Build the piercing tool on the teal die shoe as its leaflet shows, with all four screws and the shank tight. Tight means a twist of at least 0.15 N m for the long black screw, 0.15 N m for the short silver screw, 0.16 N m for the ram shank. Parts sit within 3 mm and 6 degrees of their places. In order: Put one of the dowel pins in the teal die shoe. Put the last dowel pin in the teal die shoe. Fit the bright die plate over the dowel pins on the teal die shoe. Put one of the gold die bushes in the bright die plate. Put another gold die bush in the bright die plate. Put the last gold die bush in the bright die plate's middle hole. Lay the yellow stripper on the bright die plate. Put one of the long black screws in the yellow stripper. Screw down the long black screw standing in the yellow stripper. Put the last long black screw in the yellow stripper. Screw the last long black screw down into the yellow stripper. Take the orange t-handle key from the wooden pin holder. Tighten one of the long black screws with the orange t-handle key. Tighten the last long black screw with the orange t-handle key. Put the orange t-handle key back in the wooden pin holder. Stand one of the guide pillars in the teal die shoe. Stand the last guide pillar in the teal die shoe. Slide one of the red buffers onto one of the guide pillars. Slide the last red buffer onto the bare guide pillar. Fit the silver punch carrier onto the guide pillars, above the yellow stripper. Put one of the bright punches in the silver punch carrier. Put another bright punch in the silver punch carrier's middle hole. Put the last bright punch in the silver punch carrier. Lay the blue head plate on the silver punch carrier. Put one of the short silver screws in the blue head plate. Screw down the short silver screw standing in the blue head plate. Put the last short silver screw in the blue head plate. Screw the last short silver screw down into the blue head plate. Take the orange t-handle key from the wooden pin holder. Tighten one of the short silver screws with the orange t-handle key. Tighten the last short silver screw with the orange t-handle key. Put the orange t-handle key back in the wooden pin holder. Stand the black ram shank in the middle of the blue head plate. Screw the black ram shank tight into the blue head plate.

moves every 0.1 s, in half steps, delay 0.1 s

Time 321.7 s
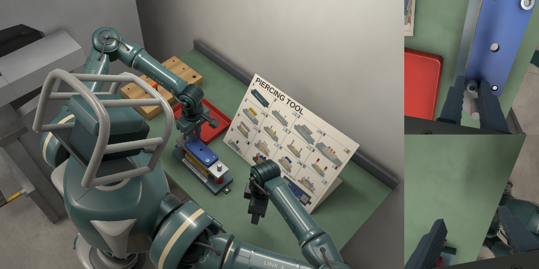C553 R533754371501600500470500405066e561693301 L484759442501600500427501432013e420678472

hold
hold
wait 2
L500500500500546500500
L500500500500592500500
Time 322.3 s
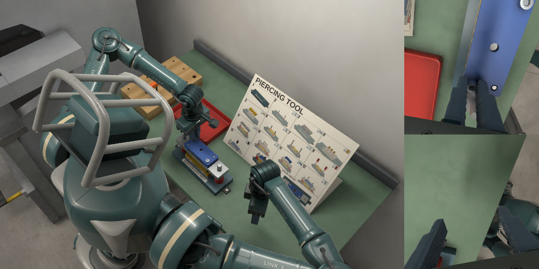C553 R533754371501600500470500405066e561693301 L484759442501600500418501443012e420679473

L500500500500606500500
L500500500502606500500e500508502
L500500500502606500500
L500500500502608502500
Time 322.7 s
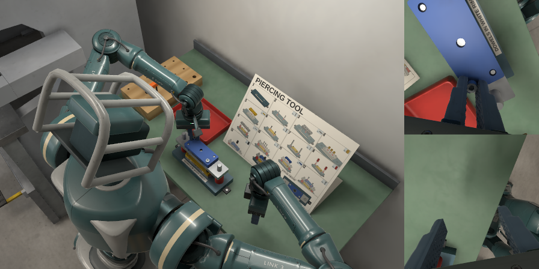C553 R533754371501600500470500405066e561693301 L484759442501600500401501511012e420681473

L500500500500608502500
L500500500500606500500e502506500
L500500500500606500500
L500500500502606500500
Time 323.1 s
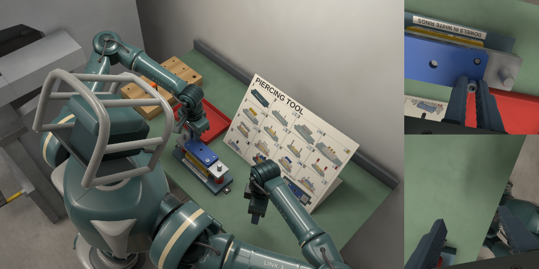C553 R533754371501600500470500405066e561693301 L484759442500600500449500586012e419683474

L500500500502606500500
L500500500500608500500
L500500500500608502500e502504500
L500500500502606502500
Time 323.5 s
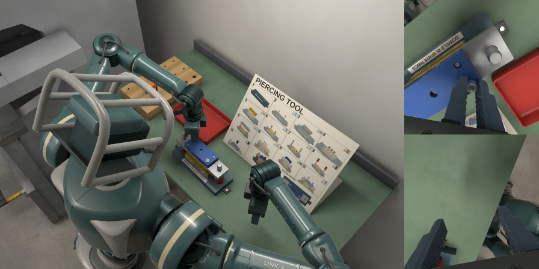C553 R533754371501600500470500405066e561693301 L484759442500600500528499596012e419686475

L500500500502606500500
L500500502500608500500
L500500502500608500500e500504500
L500500500500606500500
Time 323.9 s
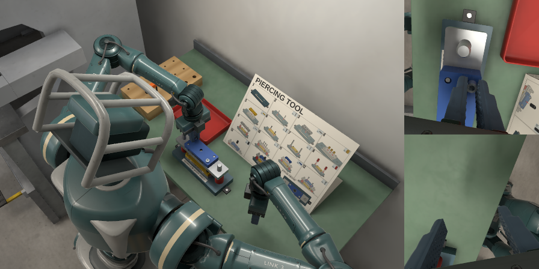C553 R533754371501600500470500405066e561693301 L484759442501600501589499545012e419687475

L500500500502606500500
L500500500502608502500
L500500500502608502500e502502500
L500500500500606500500
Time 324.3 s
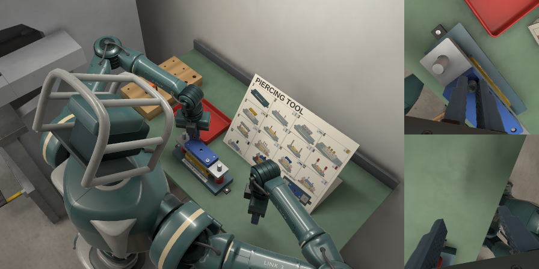C553 R533754371501600500470500405066e561693301 L484759442501600501594500465012e419689475

L502500500500606500500
L502500500502608502500
L502500500502608500500e500500500
L502500500500606500500
